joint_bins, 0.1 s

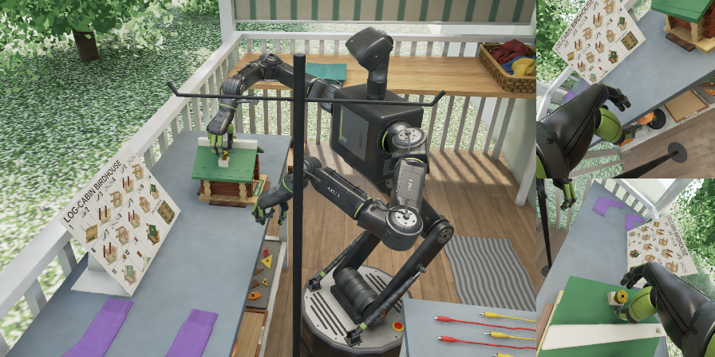R joints 119 63 -110 110 98 -54 11, 485 -227 209, 0 1 -100, 81 58 0, 43, tips 15 18 124, 24 75 126, 7 76 125, -10 40 65, -22 39 59. L joints 69 50 -64 121 61 -75 33, 463 132 131, 3 3 -100, -84 54 -1, 37, tips 15 -21 124, 24 -73 125, 7 -73 125, -10 -40 66, -21 -39 60. Torso joints 385. Base. Camera 881 1113 942, -33 -78 -53, -92 40 -3

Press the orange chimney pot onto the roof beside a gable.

135 129 130 126 132 120 129 114 128 128 128 128 128 128 128 128 128 128 128 128 128 128 128 128 128 128 128 128 128 128 98 128 128 128 128 128 128 128 128 128 128 128 128 128 128 128 128 128 128 128
